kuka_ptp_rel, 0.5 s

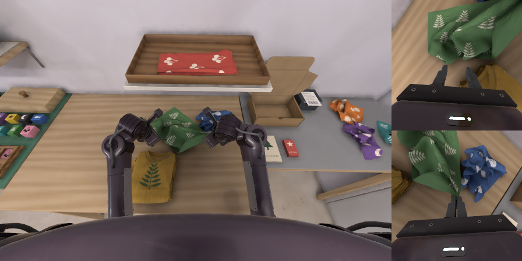R joints 3 -7 -7 113 -67 -93 30, 477 -73 934, 42 11 -90, 62 -76 20, 3. L joints -2 -7 8 114 -40 -87 -20, 499 183 915, 42 -9 -90, -72 -64 -27, 45. Torso joints 788. Base. Head 0 55. Camera 126 1 1489, 57 0 -82, 0 -100 0

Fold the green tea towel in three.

R: PTP_REL {A1 -1.52, A2 -1.90, A3 1.97, A4 2.16, A5 0.64, A6 -2.09, A7 -3.47}
R: GRIP(0.0)
L: PTP_REL {A1 -0.04, A2 0.11, A3 -0.06, A4 -0.07, A5 0.03, A6 0.13, A7 0.07}
